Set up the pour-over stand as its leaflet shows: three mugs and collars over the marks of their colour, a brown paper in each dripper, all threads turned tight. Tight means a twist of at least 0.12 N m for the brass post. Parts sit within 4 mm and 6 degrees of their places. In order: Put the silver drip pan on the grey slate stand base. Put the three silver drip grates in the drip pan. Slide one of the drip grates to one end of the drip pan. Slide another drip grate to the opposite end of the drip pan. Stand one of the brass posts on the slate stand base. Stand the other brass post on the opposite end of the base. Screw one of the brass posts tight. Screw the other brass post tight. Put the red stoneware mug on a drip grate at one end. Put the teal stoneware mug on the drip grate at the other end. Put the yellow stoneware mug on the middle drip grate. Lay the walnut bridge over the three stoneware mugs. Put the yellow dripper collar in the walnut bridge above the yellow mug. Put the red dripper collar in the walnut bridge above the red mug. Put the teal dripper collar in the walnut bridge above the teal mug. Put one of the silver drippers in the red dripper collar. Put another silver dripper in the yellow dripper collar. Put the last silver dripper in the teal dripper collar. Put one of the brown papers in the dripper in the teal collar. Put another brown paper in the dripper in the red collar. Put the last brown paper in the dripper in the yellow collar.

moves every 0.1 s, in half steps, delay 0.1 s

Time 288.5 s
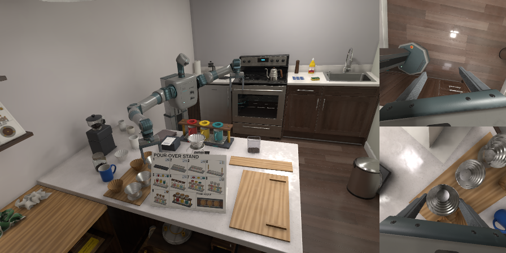C526 R420697552500600500406500467101e381637628 L600666775500600500600500492104e608625856

R565428607500496500500
R568436615500494500500
R570438617502494500500
R570440617e487482509
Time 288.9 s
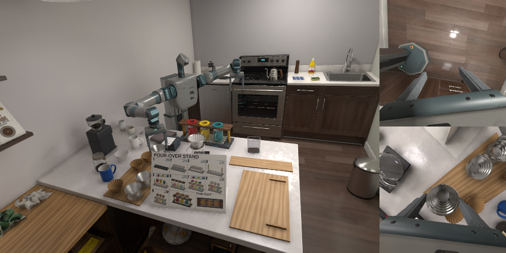C526 R430686568500600499406499465101e374636631 L600666775500600500600500492104e608625856

R572440617504496498500e496482504
R572444619502496500500
R574446621502494498500
R574450621502494500500
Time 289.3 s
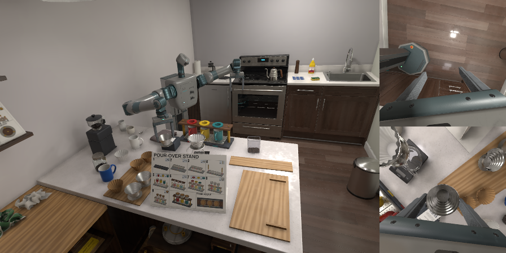C526 R442677586500600499407499463101e373633632 L600666775500600500600500492104e608625856

R574454621
R574458623504494500500
R576462623
R576466625502494500500e543472481
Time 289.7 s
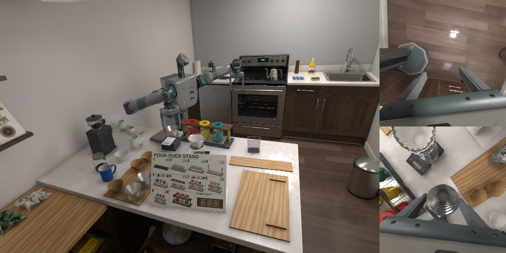C526 R454670605500600499408499460101e377631630 L600666775500600500600500492104e608625856

R578470626502494498500e552468479
R578476626e558468478
R578480628502494498500e568466477
R578482628e578464475
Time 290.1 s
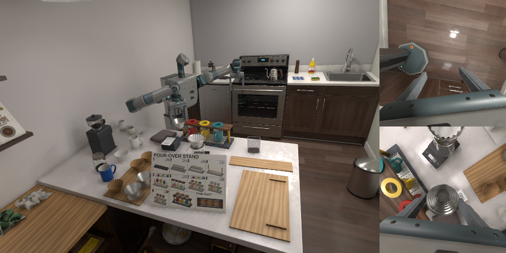C526 R466666624500600499410500457101e385626627 L600666776500600500600500492104e608625856

R578484628502494500500e588462474
R578484628e596456476
R574486623502494500500
R570490615
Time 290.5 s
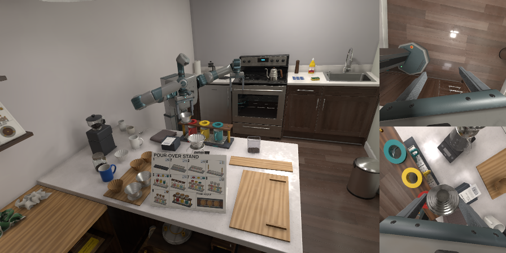C526 R479664645500600499411499455101e399619623 L600666776500600500600500492104e608625856

R554500590504496500500
R536512563
R518518533
R507518517
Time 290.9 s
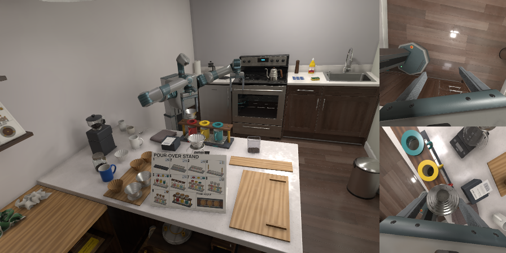C526 R485665654499600500411499454101e409616621 L601666776500600500600500492104e608625856

hold
hold
hold
hold
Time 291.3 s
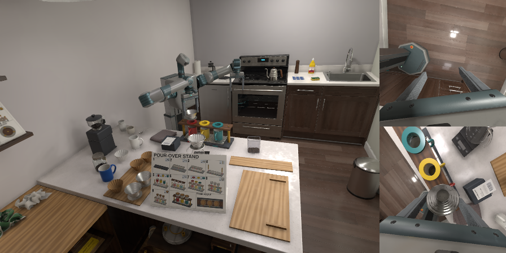C526 R486667655500600500411500454101e410616621 L600666776500600500600500492104e608625856

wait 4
R496500500
R494500500
hold
hold
hold
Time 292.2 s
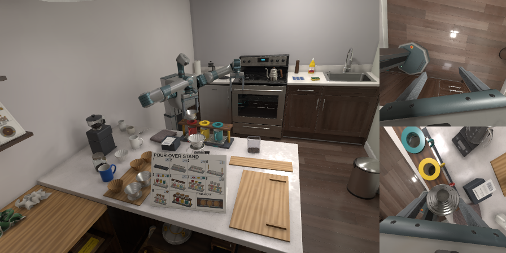C526 R485667655500600500411500453101e410617621 L600666776500600500600500492104e608625856

hold
R496514504
R496530504
R494540504
R496538504
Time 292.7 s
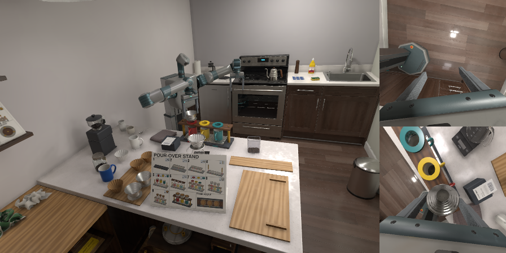C526 R485671655500600500411500453101e409619621 L600666776500600500600500492104e608625856

R496528502
R498518502
hold
hold
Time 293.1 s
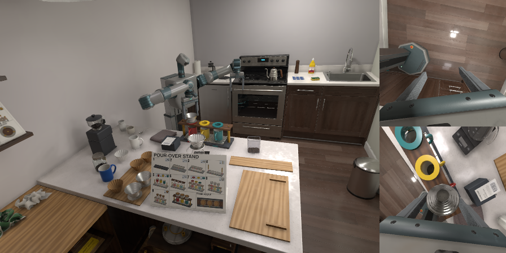C526 R485674655500600500411500454101e409621620 L600666776500600500600500492104e608625856

hold
R498502502500500500517
hold
hold
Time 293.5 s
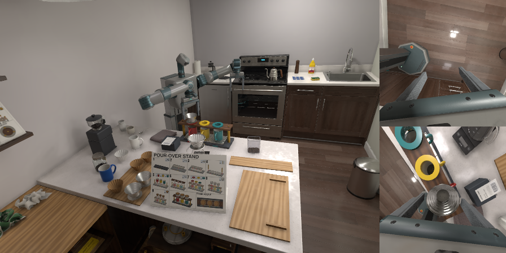C526 R485675655500600500411500454118e409621620 L600666776500600500600500492104e608625856

hold
R498492500
R498464500e502478504
R494434496
R478422468496500498500
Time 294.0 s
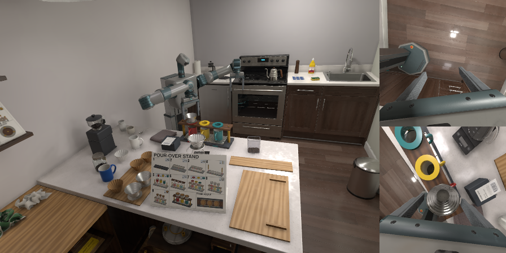C526 R485672655500600500411500454118e409618621 L600666776500600500600500492104e608625856

R458432435494502498500
R439460402492502497500
R426486381492504497500
R420504372492504497500
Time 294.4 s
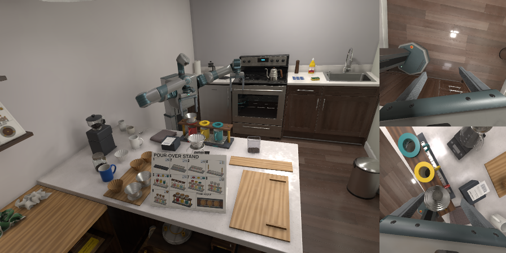C526 R478663643501600497411500454118e398619623 L601666776500600500600500492104e608625856

R421514368490504495500e402540527
R421516368490504495500
R421514368488506497500
R419514368488506497500
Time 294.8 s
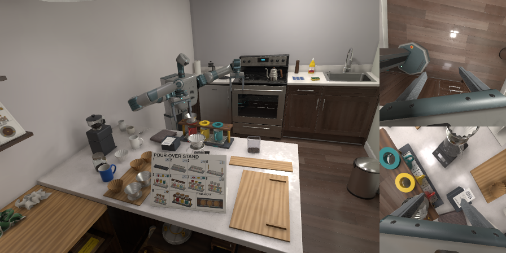C526 R467664625504600494410501456118e383626628 L600666775500600500600500492104e608625856

R419516368488506497503
R421516368488504497500
R421516368488504497500
R421514368488504497500
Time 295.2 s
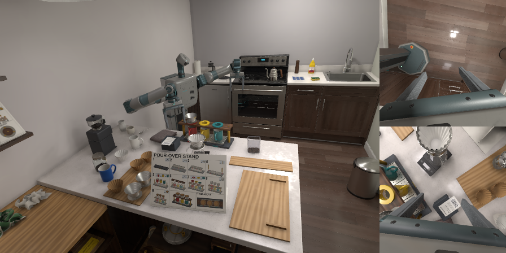C526 R453667601505599488409500459121e374631632 L600666775500600500600500492104e608625856

R421514368488504497500
R421514366488504497500
R423514366488504495500
R421514366488506495500e489502507
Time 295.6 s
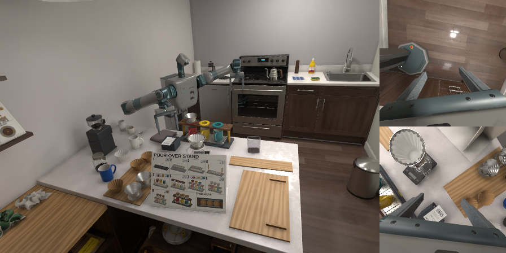C526 R443669583507598484408500460121e369634634 L600666775500600500600500492104e608625856

R421514368488506495500
R423512368486506497500
R423512368486504497500
R423512368486504497500
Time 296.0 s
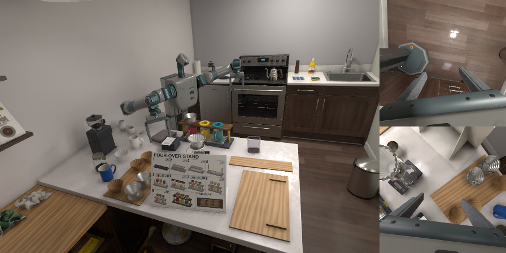C526 R429672560509597478407501463121e369634634 L600666775500600500600500492104e608625856

R423512366488504497503
R423514366488506497500
R423512368488506497500
R428512377488504497500
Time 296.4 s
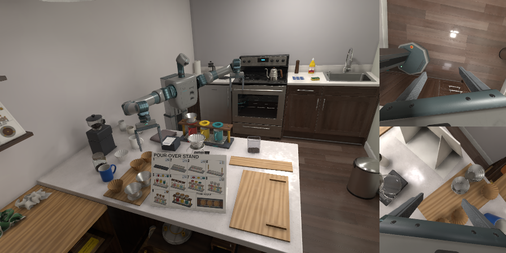C526 R417675539511596474406501465124e375633631 L600666775500600500600500492104e608625856

R437510390488504499500
R452506417490504499500
R468502442
R482500467
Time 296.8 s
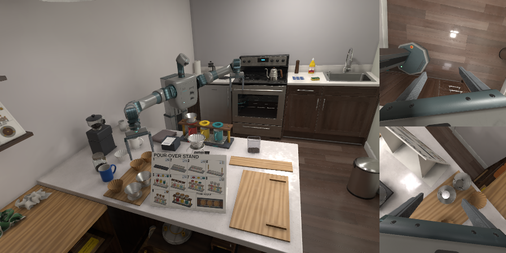C526 R408676525512595470406501467124e385632626 L600666775500600500600500492104e608625856

R491498481
R495498492496500502500
R496498494
R496498496
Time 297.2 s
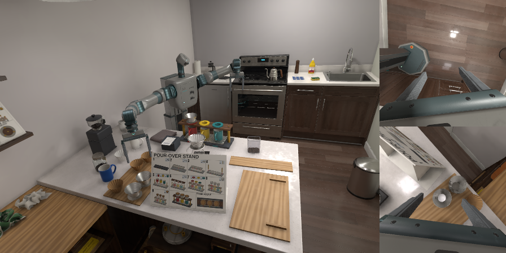C526 R406677521511594469406500467124e387631625 L600666775500600500600500492104e608625856

R496498496
hold
hold
hold
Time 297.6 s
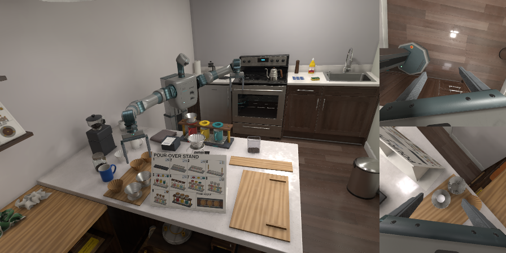C526 R406677520511594468406500467124e389631625 L600666775500600500600500492104e608625856

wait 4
R502496506
hold
hold
R500496504
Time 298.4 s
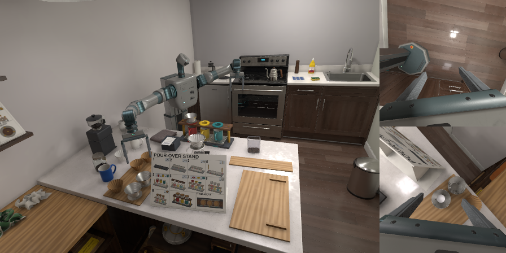C526 R406677520511594468406500467124e388631625 L600666775500600500600500492104e608625856

hold
hold
R502526504
R502560504
R500598504e477538508
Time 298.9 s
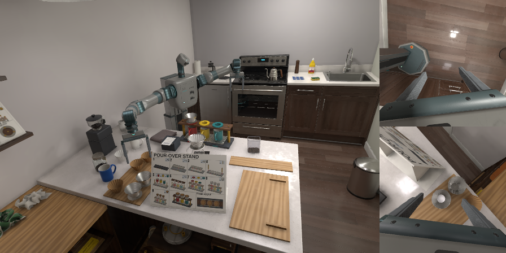C526 R406680520511594468406500467124e387633625 L600666775500600500600500492104e608625856

R500622504e477546508
R500630504498500498500e480544507
R500628506
R502602504
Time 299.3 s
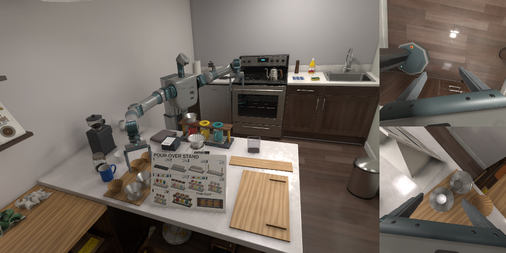C526 R406702521511594468405500467124e383639626 L600666775500600500600500492104e608625856

R500576504
R500546504
R500526504500500500500
R500512504
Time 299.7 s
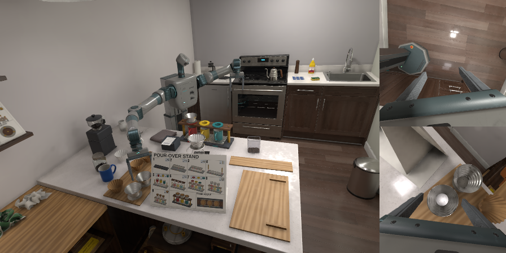C526 R406710521511594467405500467124e383643627 L600666775500600500600500492104e608625856

hold
hold
hold
R500496504500500500460
R500496504500500500460
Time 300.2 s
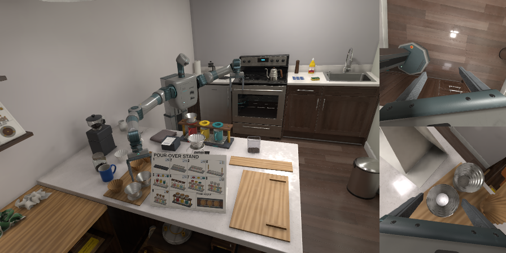C526 R406711521511594468405500467113e383643626 L600666775500600500600500492104e608625856

R500496504500500500460
R500496502500500500490
R500490502500500500490
R500464502500500500490
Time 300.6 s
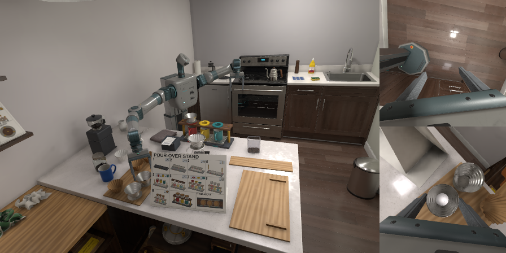C526 R406711521511594468405500467101e383643626 L600666775500600500600500492104e608625856

R502432506
R515404521500494500500
R533394542500488500500
R558404568500478500500
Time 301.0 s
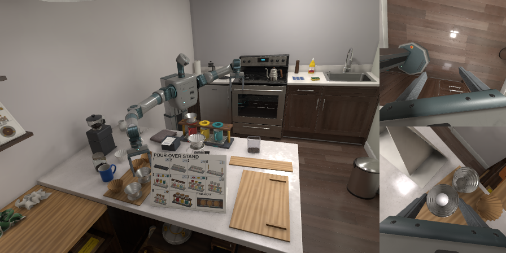C526 R409697524512594468407500464101e381640628 L600666775500600500600500492104e608625856

R576422589500472500500
R587436604500466500500
R593444611500464498500
R595446613502462498500
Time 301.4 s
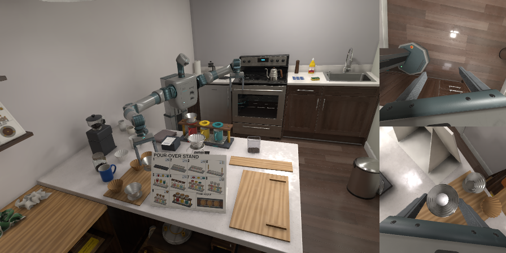C526 R423687539517594470414499448101e371638633 L600666775500600500600500492104e608625856

R597448613502462498500
R597448613502462498500
R596448615502462500500
R594448615502464500500
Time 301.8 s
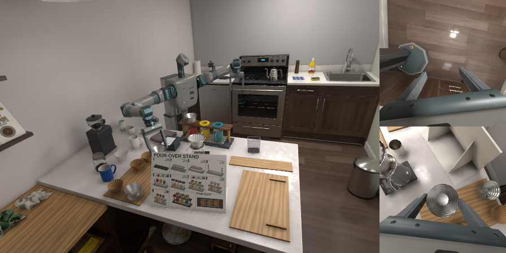C526 R438679556523594474426499432101e367637635 L600666775500600500600500492104e608625856

R594448615502464500500e504484500
R596448615502464498500
R596448615502462498500
R596448615502462498500
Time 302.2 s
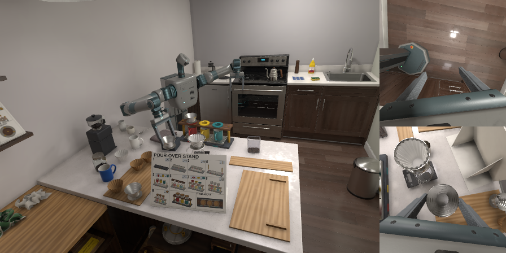C526 R451672571527594478439499421101e368635635 L600666775500600500600500492104e608625856

R594448615502462500500
R594448615502462500500
R594448615502462500500
R594448615502462500500
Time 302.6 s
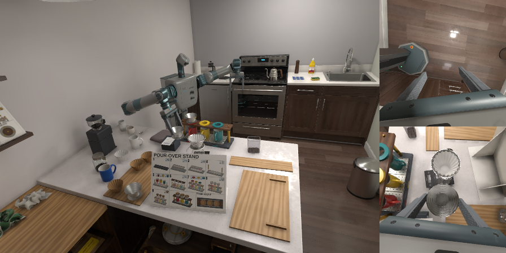C526 R465665588531594484456499410101e373633632 L600666775500600500600500492104e608625856

R594448615502462500500
R594448615502462500500e562464472
R593448613500462498500
R591448612500464498500
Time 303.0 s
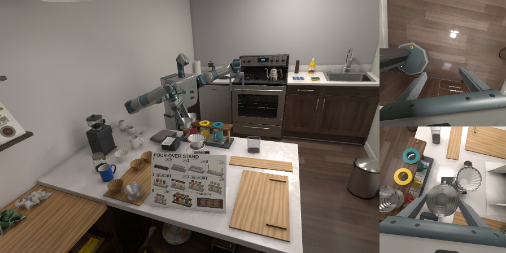C526 R482656608533594492477499403101e382628628 L600666775500600500600500492104e608625856

R591448612500464498500
R590448614502464500500
R591448612502462500500
R592454615500462500500e600458479
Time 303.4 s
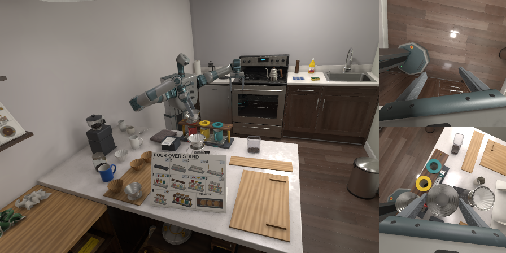C526 R495649623534594498494500400101e395622624 L600666776500600500600500492104e608625856

R590468614500462500500e599462483
R581506604500468500500e585478486
R566548585502474498500e565506486
R542586555502482498500e533530488
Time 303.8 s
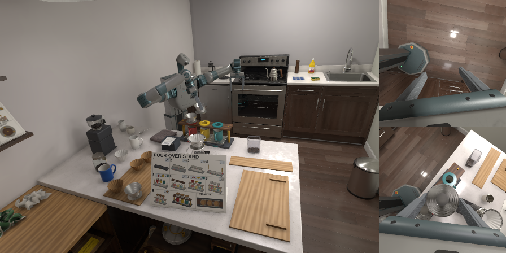C526 R509648639533594504513499401101e409617621 L601666776500600500600500492104e608625856

R520602529
R503590510
R498566504
R496540502500500500500
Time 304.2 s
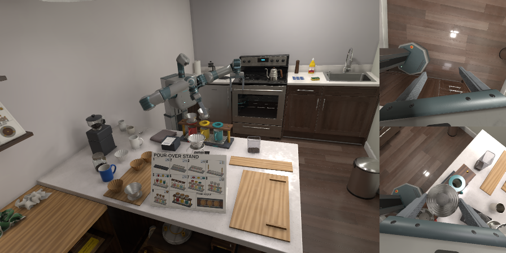C526 R512662643534594506517500401101e410624620 L600666775500600500600500492104e608625856

R498524502
hold
hold
hold
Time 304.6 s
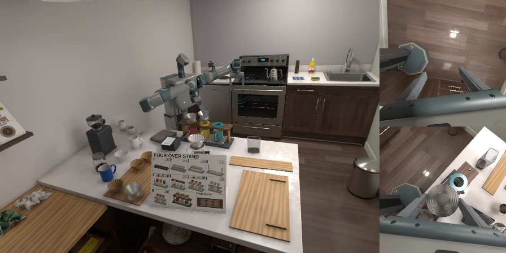C526 R512665643534594506517500401101e410625620 L601666776500600500600500492104e608625856

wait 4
R496498498
hold
hold
hold
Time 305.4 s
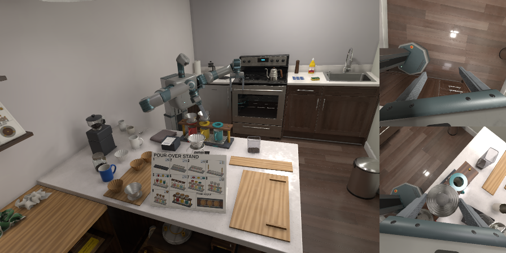C526 R512666643534594506517500401101e409625620 L600666776500600500600500492104e608625856

hold
R494508504
R492518503
R492530503
R494534502
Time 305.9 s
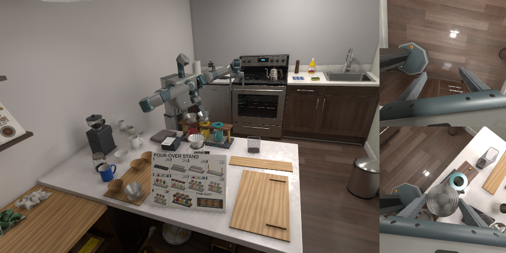C526 R511667643534594506517500401101e408626620 L601666776500600500600500492104e608625856

R496532502
R498526502
R498518502
R496512502
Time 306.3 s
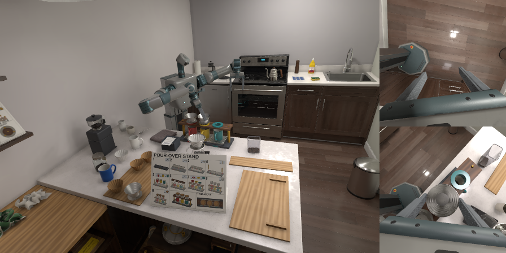C526 R511672643534594506517500401101e408629619 L600666776500600500600500492104e608625856

hold
hold
hold
R498502502500500500517
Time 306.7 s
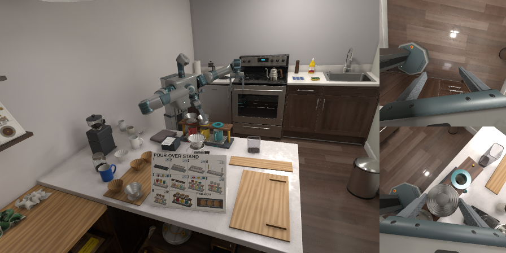C526 R511673643534594506517500401101e407629619 L600666776500600500600500492104e608625856

hold
hold
R498498500
R498478500
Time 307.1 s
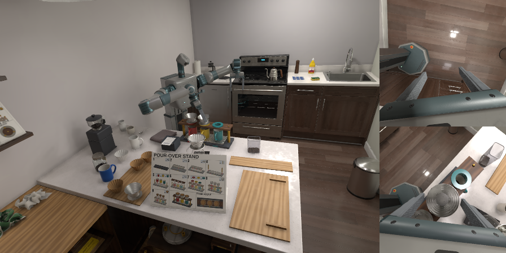C526 R511674643534594506517500401118e407629619 L600666776500600500600500492104e608625856

R498446500
R483426485498506498500e489464507
R457426457498516496500
R427450429496526494500
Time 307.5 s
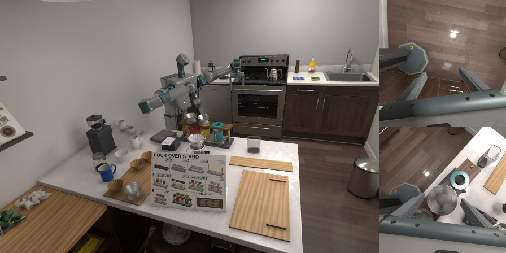C526 R510666642534594505516500401118e405625620 L601666776500600500600500492104e608625856

R404478405497534492500
R393502395497538492500
R389516388495542492500
R389520388495542492500
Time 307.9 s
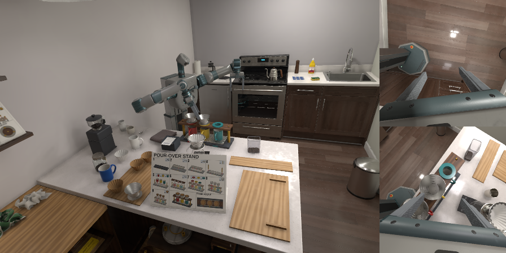C526 R494663625539592496495498400118e387629625 L600666776500600500600500492104e608625856

R389518388495542490500
R389518388495542490500
R387518388495542490500
R387520388495542492503
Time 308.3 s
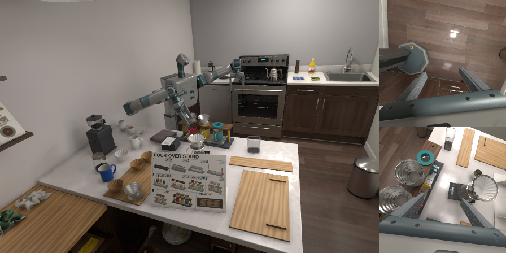C526 R479666610542590486475496403118e370635634 L600666776500600500600500492104e608625856

R387520388495542492500
R387520388495542492500
R389520386495542492500
R389520386493542491500
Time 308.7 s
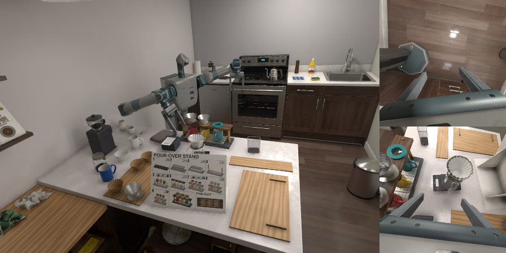C526 R461670592542587475454496411121e358638642 L600666775500600500600500492104e608625856

R389520386493542491500
R390522384493542491500
R392522384493542491500
R394524383495540492500
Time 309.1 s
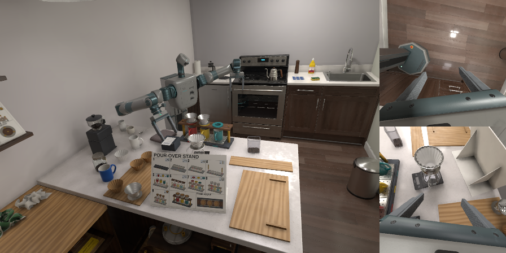C526 R442674571538584462433497426121e352640648 L600666775500600500600500492104e608625856

R396526381493542491500
R400530379493542491500
R402532377492542493500
R406534377492542493500
